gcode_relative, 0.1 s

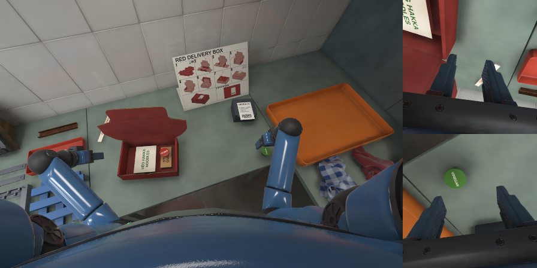R 441 -337 117, 18 1 -98, 0 100 1, 77. L 426 420 160, 42 -16 -89, 0 98 -18, 40. Base. Head -5 61. Camera 96 -5 888, 49 -4 -87, -8 -100 0

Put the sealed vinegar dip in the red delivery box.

T1 G91 G1 X-0.4 Y-5.6 Z-11.7
